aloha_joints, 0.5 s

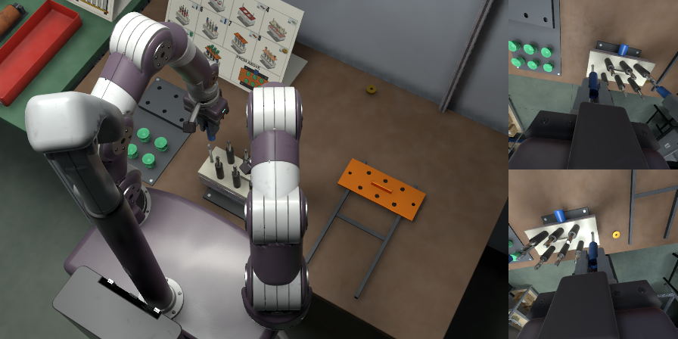R joints -31 24 31 102 0 24 31, 362 -4 232, -1 0 -100, 1 -100 0, 18. L joints -1 13 37 108 0 23 1, 375 185 248, -1 0 -100, 1 -100 0, 18. Torso joints 917. Base. Camera -238 -363 1573, 38 26 -89, 52 -85 -3
[-0.014, 0.230, 0.643, 1.880, 0.001, 0.395, 0.019, 0.19, -0.549, 0.414, 0.535, 1.780, 0.004, 0.417, 0.536, 0.19, 0.917, 0.000, 0.000, 0.000]

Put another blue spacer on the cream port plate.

[-0.014, 0.231, 0.643, 1.880, 0.001, 0.396, 0.019, 0.00, -0.548, 0.444, 0.549, 1.764, 0.004, 0.387, 0.535, 0.00, 0.917, 0.000, 0.000, 0.000]
